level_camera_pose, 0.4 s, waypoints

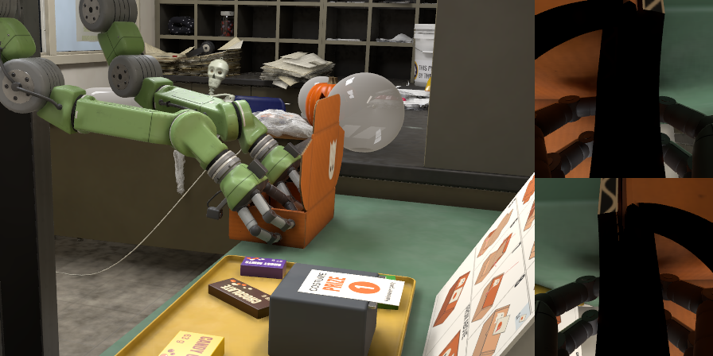R 48 345 1114, 72 65 -25, 32 1 95, 5, tips 18 -8 129, 18 13 125, -18 12 129, -18 -9 129. L 120 342 1313, 73 63 -26, 34 -2 94, 17, tips 19 11 129, 18 -22 129, -18 -10 128, -18 12 128. Base. Camera 369, 1 22 98, 100 -3 0
R512586528572565475532501595005t500500500i500500500m500500500r500500500 L530586578573563474534498594017t500500500i500500500m500500500r500500500 B500500500

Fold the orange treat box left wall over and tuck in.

R511588528573563475532500595000t500509493i500496498m500482489r500516489 L530591579575561474533500595018t500499499i500499500m500502500r500498499
